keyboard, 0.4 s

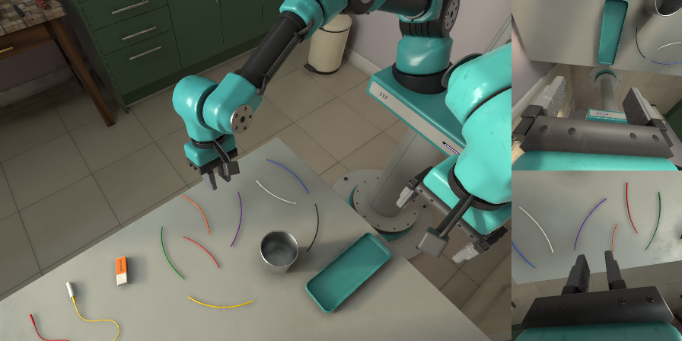R -83 586 386, 8 96 -27, -76 -11 -64, 28. L 272 427 203, 0 100 0, -55 0 84, 94. Camera 1514, 0 82 57, 100 -1 0

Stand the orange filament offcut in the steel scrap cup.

R> a13 f36 s49 k2 e16 l3
